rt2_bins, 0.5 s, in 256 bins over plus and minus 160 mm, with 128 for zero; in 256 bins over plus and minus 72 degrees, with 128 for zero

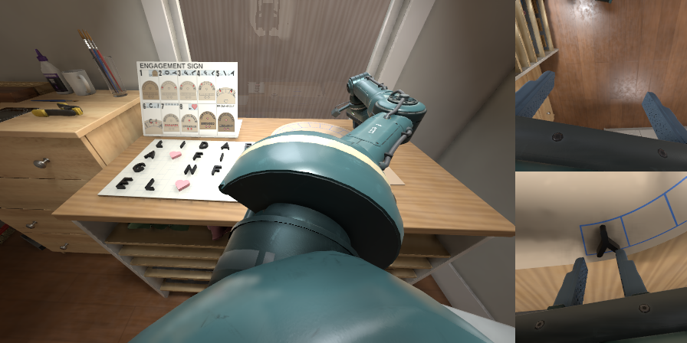R -148 -831 854, -35 -17 -92, 45 -89 -1, 37. L 378 175 1136, 0 0 -100, 0 100 0, 110. Base. Head -72 40. Camera 56 -81 1195, 24 -73 -64, -95 -31 0

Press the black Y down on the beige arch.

0 127 133 120 128 128 128 170 128 128 128 128 128 128 0 128 128 128 128 128
